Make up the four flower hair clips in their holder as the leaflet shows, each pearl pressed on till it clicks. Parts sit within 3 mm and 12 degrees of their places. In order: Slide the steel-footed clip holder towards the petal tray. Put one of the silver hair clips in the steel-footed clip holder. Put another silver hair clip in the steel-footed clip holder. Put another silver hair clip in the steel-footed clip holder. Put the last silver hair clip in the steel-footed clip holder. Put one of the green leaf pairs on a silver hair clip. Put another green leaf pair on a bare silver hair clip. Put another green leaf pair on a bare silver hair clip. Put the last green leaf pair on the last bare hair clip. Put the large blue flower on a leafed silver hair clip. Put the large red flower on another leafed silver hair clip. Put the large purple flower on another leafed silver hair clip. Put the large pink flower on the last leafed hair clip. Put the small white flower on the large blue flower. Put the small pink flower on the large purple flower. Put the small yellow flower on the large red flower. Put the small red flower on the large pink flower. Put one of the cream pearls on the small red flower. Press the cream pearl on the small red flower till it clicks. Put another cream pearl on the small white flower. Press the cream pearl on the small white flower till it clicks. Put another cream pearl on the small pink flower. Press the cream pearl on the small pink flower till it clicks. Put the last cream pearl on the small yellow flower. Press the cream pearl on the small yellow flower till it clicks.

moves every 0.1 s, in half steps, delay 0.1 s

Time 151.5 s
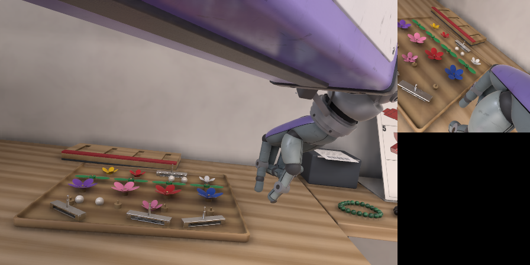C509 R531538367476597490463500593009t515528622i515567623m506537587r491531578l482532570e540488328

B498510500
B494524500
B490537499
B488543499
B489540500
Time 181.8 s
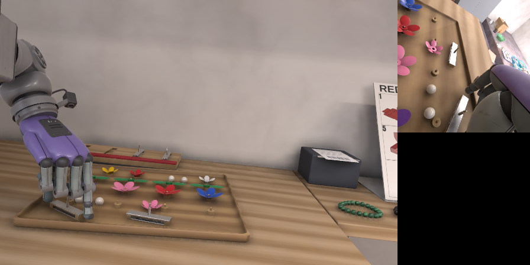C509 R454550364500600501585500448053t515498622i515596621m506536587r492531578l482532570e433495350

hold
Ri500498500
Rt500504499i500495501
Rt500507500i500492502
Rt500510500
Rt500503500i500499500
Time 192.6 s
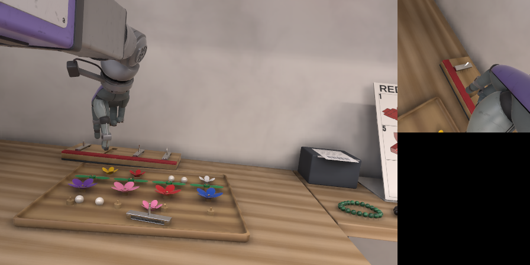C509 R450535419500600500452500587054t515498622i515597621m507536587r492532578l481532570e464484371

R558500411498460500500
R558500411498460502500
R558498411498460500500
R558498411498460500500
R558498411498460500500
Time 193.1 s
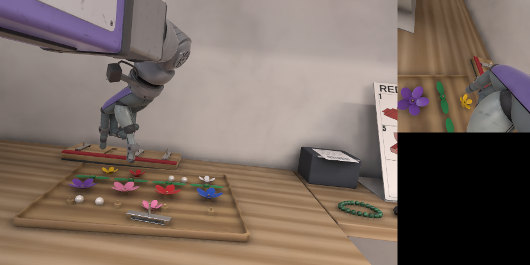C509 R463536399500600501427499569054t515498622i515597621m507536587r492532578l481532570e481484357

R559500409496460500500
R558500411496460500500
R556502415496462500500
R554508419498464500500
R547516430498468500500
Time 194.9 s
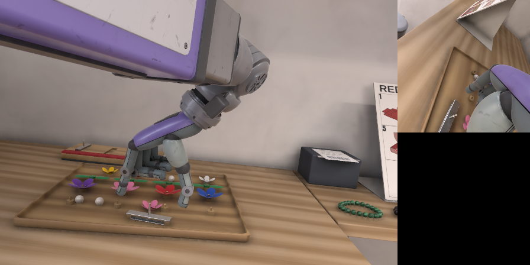C509 R486543363501600500402501519054t515498622i515597621m507536587r492532578l481532570e502490340

hold
hold
R502512498
R502524498500500502500
R502528500
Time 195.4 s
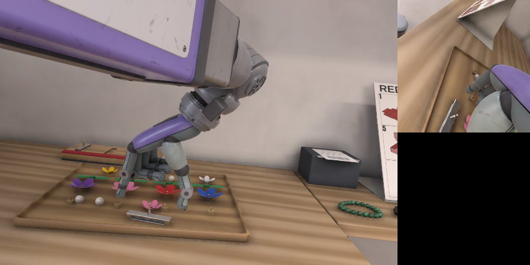C509 R486545363500600500402500519054t515498622i515597621m507536587r492532578l481532570e501491340

R500526500
R500520498
R500514498
hold
R500504500
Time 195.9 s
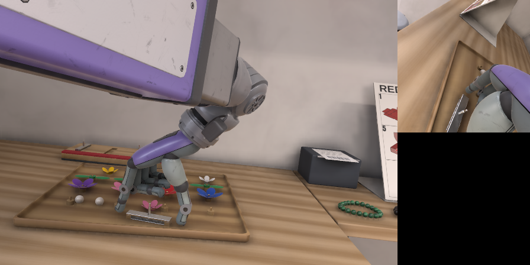C509 R486550363500600500402500519054t515498622i515597621m507536587r492532578l481532570e502496340

hold
Rt500503500i500497501
Rt500506500i500493502
Rt500509500i500491502
Rt500505500i500495501
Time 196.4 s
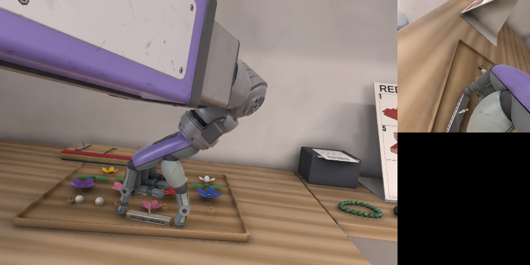C509 R486550363500600500402500519048t515501622i515592622m507536587r492532578l481532570e502496340

Rt500503500i500496501
Rt500503500
hold
Rt500501500i500497500m500500499
Rt500505500i500494501m500499496r500499496l501500497
Rm500498496l502499496
Rt501509500i501491501m500498496r500499496
Rm500498496r500499496l501499496
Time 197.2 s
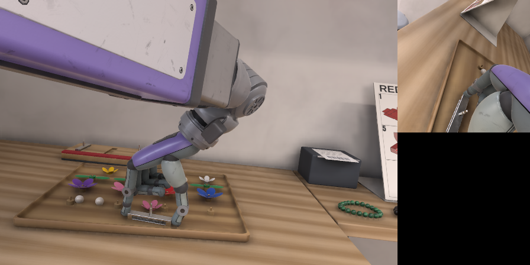C509 R486550363500600500402500519041t515505622i515586623m507535583r492531575l482531567e502496340

Rm500498496r500499496l501500497
Rm500499496r500499496l501500497
Rm500500497r500499496l501500498
hold
R500496498m500500498r500500497l501500499
R500490498
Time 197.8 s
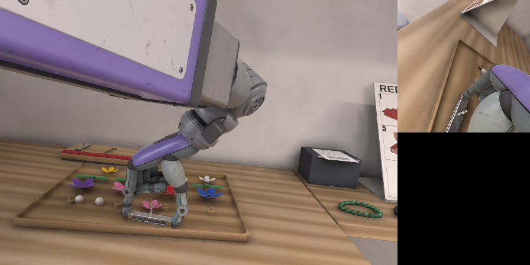C509 R486550363500600500402500519040t515505622i515586623m507533577r492529569l483531562e502496340

R500486498
R500484498
R500476500
R500464502
R495452512500506500500
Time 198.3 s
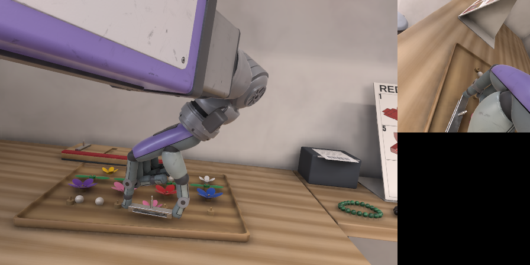C509 R486546363500600500402500519040t515505622i516585623m507533576r492529568l483531561e502493340

R490446525500512500500
R479452548500522500500
R472464568500532500500
R465482579500538500500
R462492583502538500500
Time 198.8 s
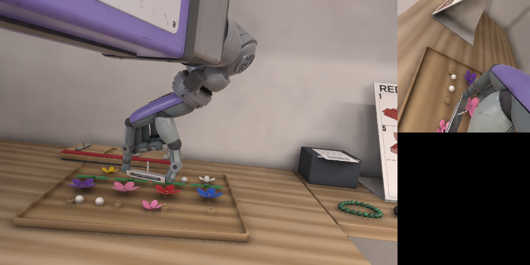C509 R481535374500600499407500536040t515505622i516585623m507533576r492529568l483531561e498484345

R462498583502538500500
R462498583502540500500
R464500583502540500500
R462500585502540500500
R462500585502540500500
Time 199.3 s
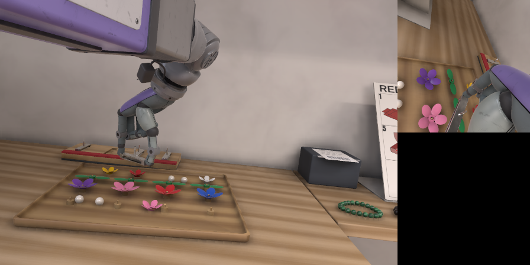C509 R472535395500600499423501564040t515505622i516585623m507533576r492529568l483531561e489484356

R464498583504540500500
R464498583504540500500
R462498583502540500500
R462500585502540500500
R462500585502540500500i500494500m500500499
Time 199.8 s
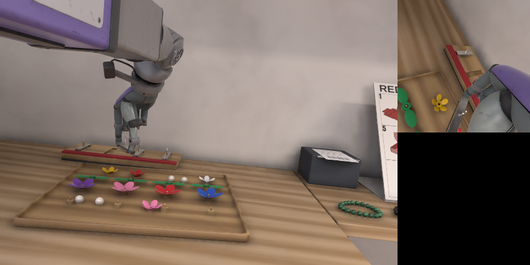C509 R464535414500600499446501584040t515504622i516585623m507533576r492529568l483531561e476484369

R464500585502540498500
R464498583502540498500
R462498583502540498500t501507500
R462500583502538500500t501506500i500494501m500500501r499500500l501501501
R465504579502536500500t500505500i500495501m500501503r499500501l501501503
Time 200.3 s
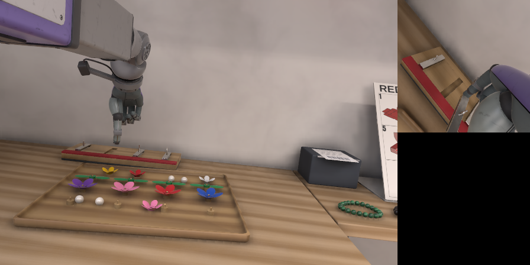C509 R454535435500600499477501597039t515505622i515586622m507533575r492529568l483531561e462484385

R469512571502534500500t500504500i500496501m500501504r499500503l500501504
R477522556502528498500t500506500i500494501m500501504
R482530543502520498500t500508500i500493501m500500501r500501500
R490528525502512498500t500509500i500492501m500500499r500500497l501500499
R495522512502506500500m500499497
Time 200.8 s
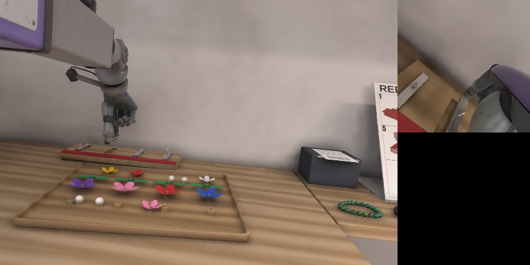C509 R447540453500600499504501600040t515505622i515586623m507534579r492530572l482531564e450487399

R500514500r500499496l501500498
Rm500499498
hold
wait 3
R502494498
Rt499509500m500500499r500500498l501500500
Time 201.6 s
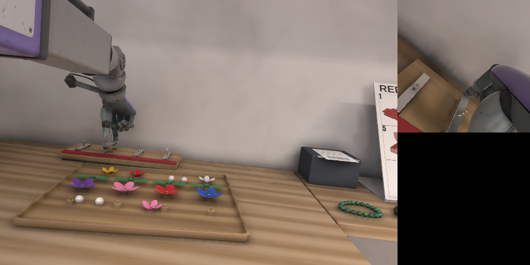C509 R446543453500600500506500600039t515505622i515585623m507533576r492529569l482531561e449490400

hold
hold
R502500498
R502504498
R502508498
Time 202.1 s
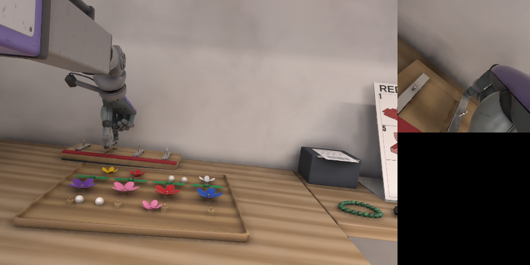C509 R446543453500600500506500600039t514505622i515585623m507533575r492529568l483531561e449490400

R500510498
R500508498
R500506498
R502504496
R502502496t500506500i500495501r500500499
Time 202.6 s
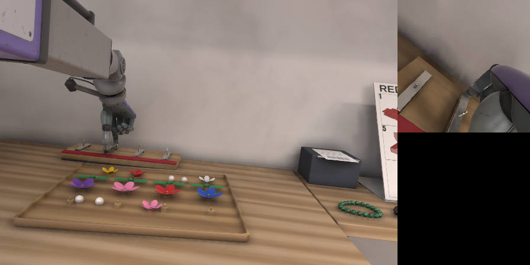C509 R446545454500600500506500600039t514505622i515585623m507533575r492529568l483531561e449492401

Rt500502500i500498500
Rt500499500i500501500r499500500l499500500
Rr499500500l499500500
Rt500499500i500501500r501500500l501500500
Rt500499500i500501500r501500500l501500500
Rt500497500i500503500
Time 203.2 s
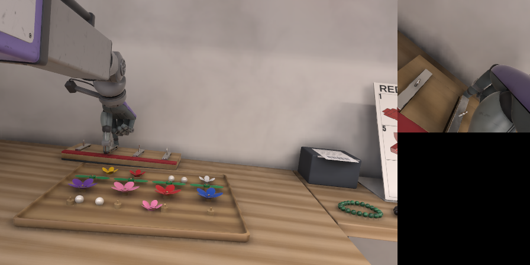C509 R446546453500600500506500600042t514503622i515587622m507533575r492529568l482531561e449493400

Rt500494500i500508499m500501504r499500503l500500502
Rt500493500i500509498m500502507r499500505l500500505
Rt501496500m499502508r499500505l500501504
Rt501500500m499502506r500501503
Rm500502504r500501503l500501502
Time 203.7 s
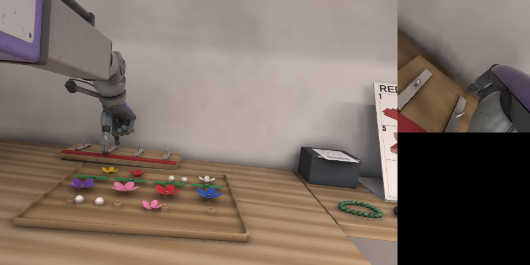C509 R446546453500600500506500600055t515496622i515597621m506535583r492529573l482531565e449493400

Rr500501503l500501503
Ri501500500m500501502r500501503l500501505
hold
hold
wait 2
R500488498
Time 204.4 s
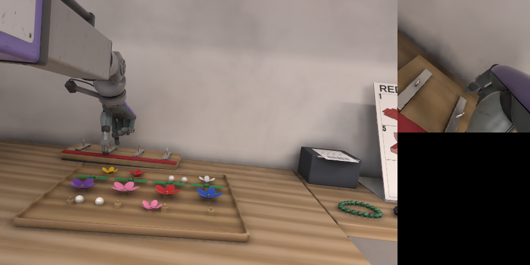C509 R446546453500600500506500600055t515497622i516597620m506537587r492531578l482532570e449493400

R500478496500502500500
R503464486
R505454470500504500500t500501500i500503499
R507454442500508500500t500505500i500499500
R508466416500514500500t500508500i500495501
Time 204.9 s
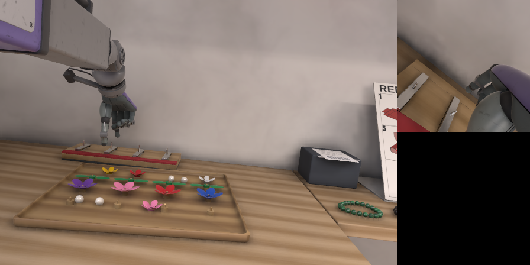C509 R447539450500600500508500600055t515498622i516598620m506537587r492531578l482532570e449488398

R510480394500516500500t500510500
R511490384500518500500t500511500i500496501
R511496381500518500500t500509500i500496501
R509500382500518500500t500507500i500494501
R511504386498516500500t500505500i500492502
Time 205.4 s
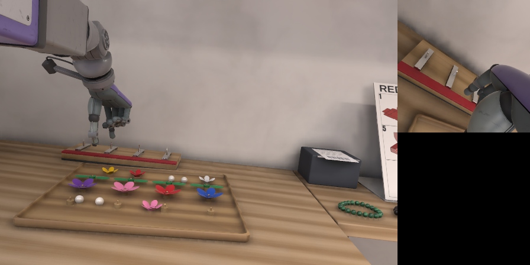C509 R449535424500600501522499598036t515512622i516591622m506537587r492531578l482532570e447484373

R510510396498516500500i499491501
R508520416498512500500t499503500i499490501
R506528438498510500500t500503500i500489500
R503530464t500504500i500490500
R501524484t500506500
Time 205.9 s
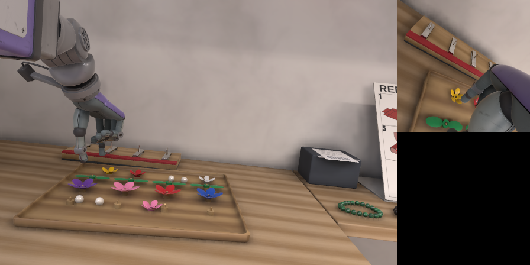C509 R451540403500600500533500595023t515518622i515575623m506537587r492531578l482532570e446487351

R501514494t500506500i500494500
Rt500506500i500494500
hold
Rt500505500
Rt500504499i500496500
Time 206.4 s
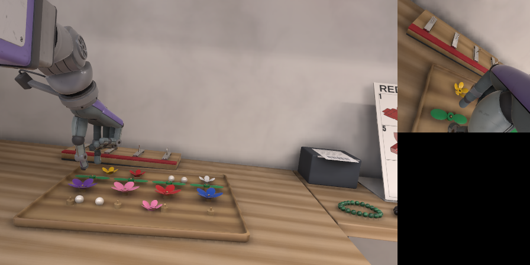C509 R451543402500600500533500594011t515526622i515566623m506537587r492531578l482532570e446490349

Rt500501500i500499500
Rt500501500
hold
Ri500501500
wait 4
R502500500
hold
hold
hold
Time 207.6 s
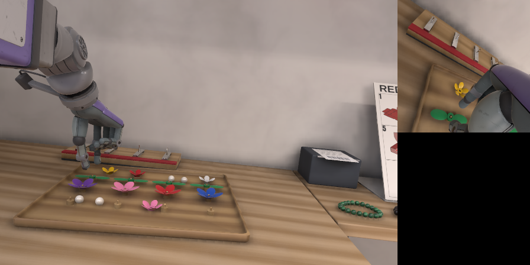C509 R451543402500600500533500594007t515529622i515565623m506537587r492531578l482532570e446490350

R502512498
R502524498
R502530500
R502526500
R502520498
R502512498
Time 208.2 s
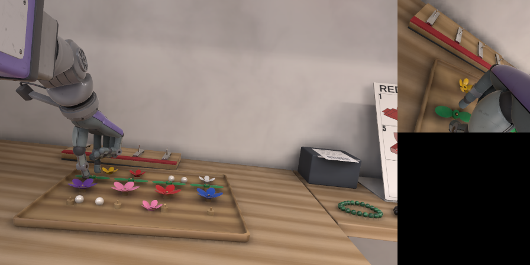C509 R451548402500600500533500594007t515529622i515565623m506537587r492531578l482532570e446494350

R500506498
R500504498
hold
R502500498500500498500
Rt500502500i500498500
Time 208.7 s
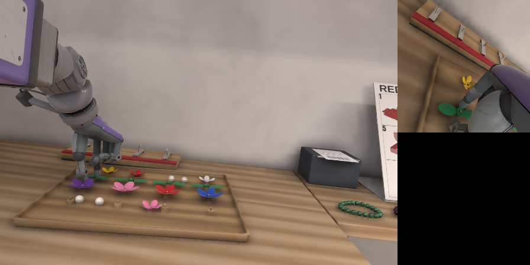C509 R451550402500600500533500594007t515529622i515565623m506537587r492531578l482532570e446496350

Rt500506500i501495499
hold
R502500500t499506500i500498500
Rt499507499i499506501
Rt499508499
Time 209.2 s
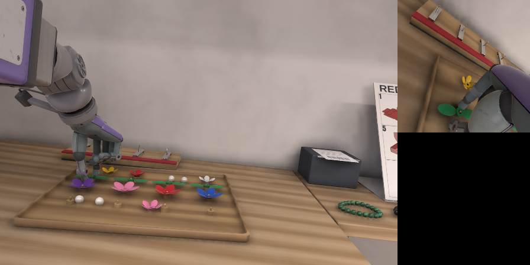C509 R451550402501600500533500594004t515531623i516562622m506537587r492531578l482532570e446496350

Rt500507498i500499500
Rt501510497i501492499m500499497r500500497l501499498
Rt501509497i501491499m500498496r500499496l501499496
Rt501507498i501493499m500498496r500499496l502499496
Rt501508498m500498496r500499496l502499496
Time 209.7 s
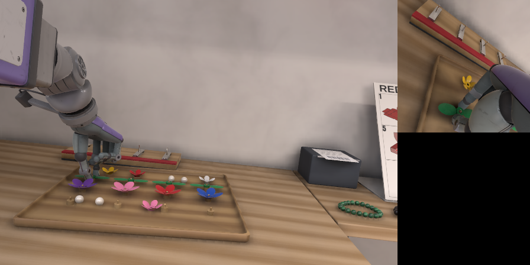C509 R451550402501600500533500594000t515538622i516562622m506536585r492531576l482532569e446496350

Rt501509497i501494499m500498496r500499496l501500496
Rm501499496r500499496l501499496
Rm501499496r500499496l501500497
Rm500499496r500499496l500500497
Rm500499496r500499496
R502496500m500499496r500500497
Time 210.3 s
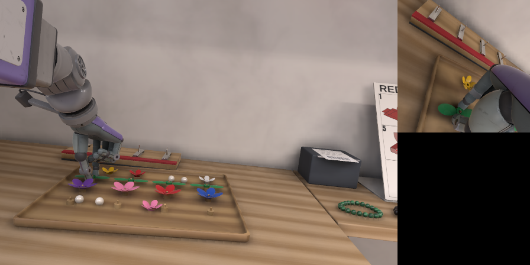C509 R451550402501600500533500594000t515539622i516561622m507533578r492529569l483531560e446496350

R502492500
R502488498m500500497r500501498
R500486498
R500478498
R500466500500498500500
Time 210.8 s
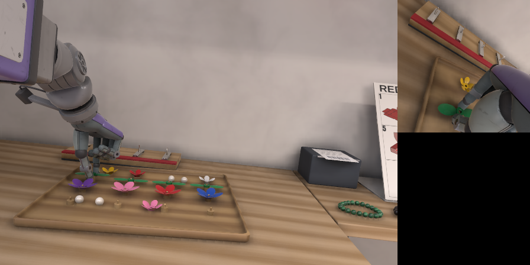C509 R451549402501600500533500594000t515539622i516561622m507533573r492529566l483531559e446494350

R497456506500492500500
R492454517500482502500
R487458529502472502500
R485466537502466500500
R482476541500462500500
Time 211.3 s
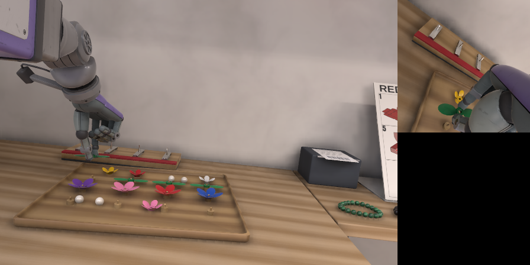C509 R449539405500600500522500598000t515539622i516561622m507533573r492529566l483531559e447487352

R482486541500460500500
R482492541500460502500
R480494540500460502500
R480496542500460502500
R480498542502458500500
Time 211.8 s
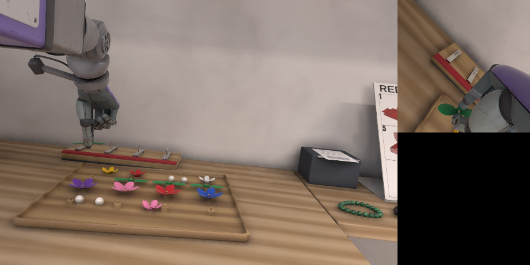C509 R445536415501600500492501600000t515539622i516561622m507533573r492529566l483531559e450484364

R482500541502458500500
R482498541500460502500
R482498541500460502500
R480498542500460502500
R480498540502460502500
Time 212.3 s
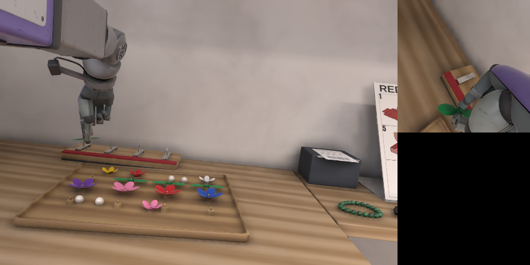C509 R439536427501600500455501589000t515539622i516561622m507533573r492529566l483531559e454484378

R480498540500460500500
R482498541500460500500
R480498542500458502500
R482498541500460502500
R483498537500464502500
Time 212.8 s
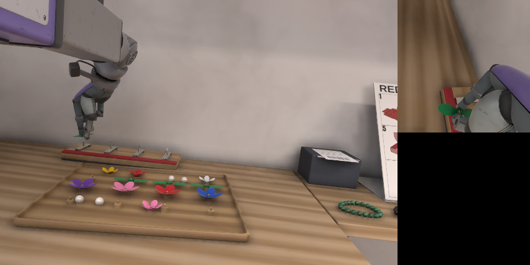C509 R434536437501600500427501568000t515539622i516561622m507533573r492529566l483531559e455484396

R485498531500470500500
R488496525500474500500
R492496517500480500500
R495496512502488502500
R498498504502494502500
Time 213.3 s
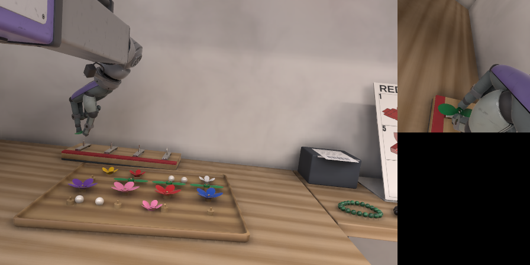C509 R430536445501600500412501547000t515539622i516561622m507533573r492529566l483531559e455484410

R500498500
hold
hold
B504501500
B512504500
